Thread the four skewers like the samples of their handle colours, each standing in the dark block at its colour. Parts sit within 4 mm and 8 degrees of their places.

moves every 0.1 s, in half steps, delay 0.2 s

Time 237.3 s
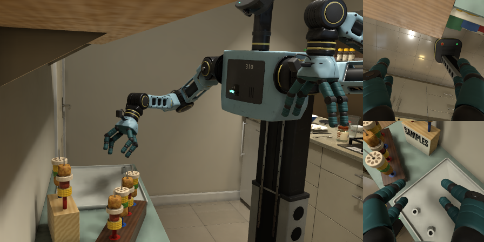C510 R444594570473577442410500543060t519462631i519538631m481538631r481462631e503557664 L575536448500600500450500587112t519566631i519434631m481434631r481566631e642512468

hold
hold
hold
hold
hold
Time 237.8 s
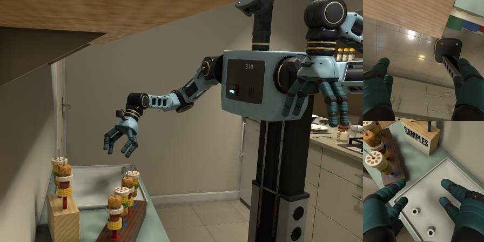C510 R444594570473577442410500543060t519462631i519538631m481538631r481462631e503557664 L575536448500600500450500587112t519566631i519434631m481434631r481566631e642512468

hold
hold
hold
hold
hold
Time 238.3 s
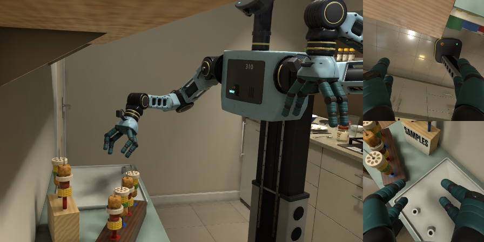C510 R444594570473577442410500543060t519462631i519538631m481538631r481462631e503557664 L575536448500600500450500587112t519566631i519434631m481434631r481566631e642512468

done
